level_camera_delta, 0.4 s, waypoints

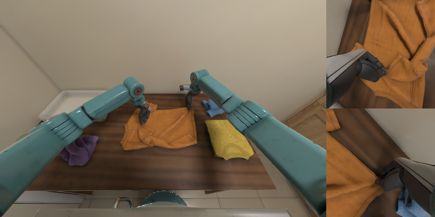R 162 516 454, 1 87 -50, 0 50 87, 0, tips 17 44 122, 22 57 125, 4 53 124. L -119 498 336, -31 83 -46, -46 -55 -69, 0, tips 18 -46 122, 22 -55 125, 6 -51 124. Base. Head 0 49. Camera 1353, 0 75 66, 100 0 0

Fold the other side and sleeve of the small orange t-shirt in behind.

R500500500t503530483i497475488m501490495 L499520511497496503500t502472484i497525487m499508495 B500500500 E501500
